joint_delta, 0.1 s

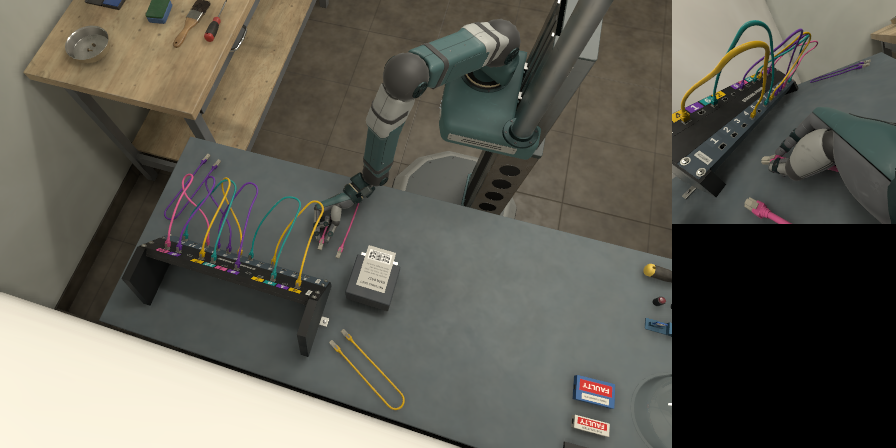R joints -55 62 112 -67 77, 378 527 867, -7 93 -36, 100 8 -1, 2, tips 15 34 125, 16 57 127, 7 45 63. Torso joints 672. Base. Camera 144 935 2090, 16 -35 -93, -95 -30 -5

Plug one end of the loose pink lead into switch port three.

R531495467547495498t500511497i502489496m500500499 B500500500
